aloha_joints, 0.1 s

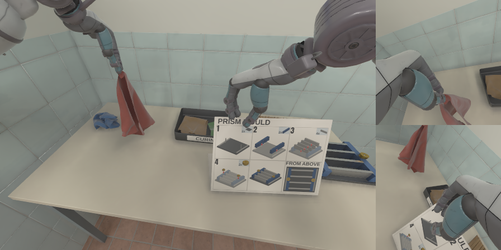R joints 134 60 -91 133 86 -65 39, 554 -106 342, -1 0 -100, 78 62 0, 25, tips 21 35 153, 29 81 155, 6 81 155. L joints 122 64 -72 114 72 -88 68, 707 302 417, 5 -16 -99, -95 -31 0, 0, tips 23 -45 154, 26 -64 155, 9 -56 78. Torso joints 462. Base. Head 6 40. Camera 209 8 591, 76 7 -64, 10 -100 0
[2.134, 1.118, -1.260, 1.985, 1.255, -1.543, 1.194, 0.00, 0.023, -0.045, 0.154, 0.026, -0.064, 0.155, 0.009, -0.056, 0.078, 2.339, 1.043, -1.582, 2.317, 1.498, -1.138, 0.682, 0.21, 0.021, 0.035, 0.153, 0.029, 0.081, 0.155, 0.006, 0.081, 0.155, 0.462, 0.000, 0.000, 0.000, 0.098, 0.699]

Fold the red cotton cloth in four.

[2.153, 1.126, -1.226, 1.969, 1.319, -1.545, 1.110, 0.00, 0.024, -0.073, 0.143, 0.030, -0.036, 0.142, 0.009, -0.056, 0.078, 2.340, 1.044, -1.582, 2.317, 1.497, -1.138, 0.682, 0.21, 0.022, 0.035, 0.153, 0.029, 0.081, 0.155, 0.006, 0.081, 0.155, 0.462, 0.000, 0.000, 0.000, 0.098, 0.700]
